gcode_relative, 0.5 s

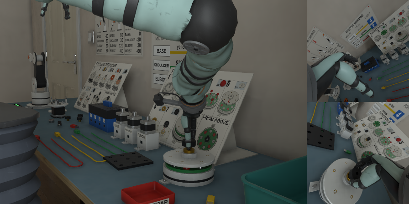R 509 -247 95, -1 0 -100, 89 46 -1, 29, tips 11 19 104, 20 60 105, 5 60 105. L 480 292 454, -1 0 -100, -100 0 1, 81, tips 13 10 103, 18 -89 104, 3 -90 105. Base. Camera -202 -724 339, 75 64 -16, 64 -76 0

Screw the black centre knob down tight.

T1 G91 G1 X1.2 Y-0.1 Z1.0 A-0.2 B-0.4 C-56.8 S14.0
T2 G91 G1 X-0.4 Y-0.3 Z0.2
